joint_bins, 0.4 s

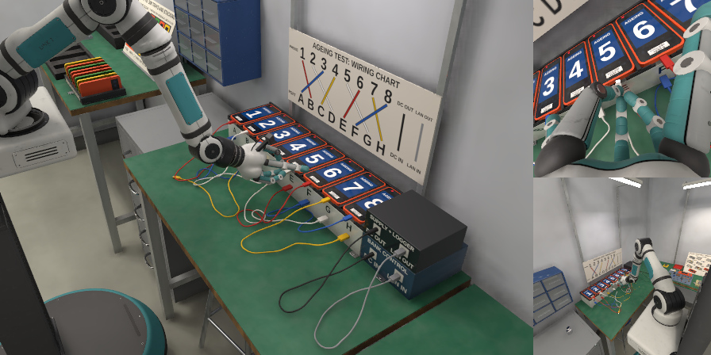R joints 35 49 111 142 42 3, 658 -285 107, 85 -8 -52, -53 -15 -84, 4, tips 0 -9 145, 112 -36 130, 7 8 146, -7 8 146, -112 -36 130. Torso joints 737. Base. Camera 35 -1236 861, 43 71 -57, 85 -52 -1

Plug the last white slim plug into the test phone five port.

127 127 131 133 133 134 20 128 122 130 131 127 125 131 132 130 125 133 130 126 127 125 128 128 128 128
